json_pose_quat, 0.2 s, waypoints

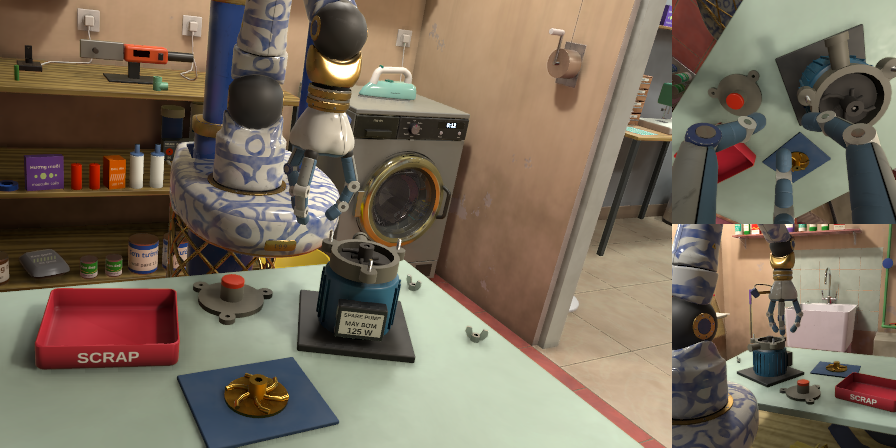R 445 14 179, 0 -2 -100, 92 40 0, 43, tips 0 -30 147, 26 15 147, -26 15 147. Base. Camera 1257 -263 486, -87 34 -35, 31 94 14
{"arm": {"position": [0.445, 0.014, 0.179], "rotation": [0.006, 0.549, 0.836, -0.007], "gripper": 0.043, "thumb": [0.000, -0.030, 0.147], "index": [0.026, 0.015, 0.147], "middle": [-0.026, 0.015, 0.147]}, "base": [0.000, 0.000, 0.000]}

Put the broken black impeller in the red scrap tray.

{"arm": {"position": [0.466, 0.056, 0.180], "rotation": [0.004, 0.585, 0.811, -0.001], "gripper": 0.044, "thumb": [0.000, -0.029, 0.146]}, "base": [-0.001, 0.001, -0.001]}
